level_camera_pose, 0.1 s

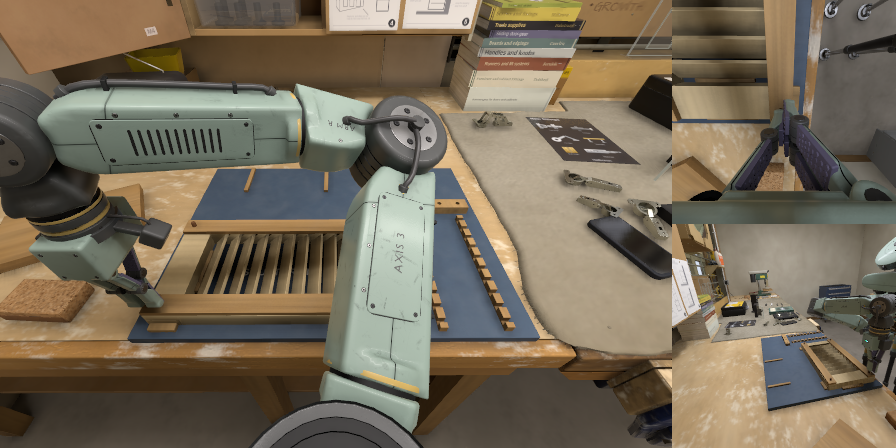R -272 353 221, 0 100 0, 0 0 -100, 0. Base. Head 0 44. Camera 434, 0 69 72, 100 0 0
R432588305500600500500500400000 B500500500 E500500

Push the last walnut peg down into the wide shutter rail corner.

R432590305500600500500500400000
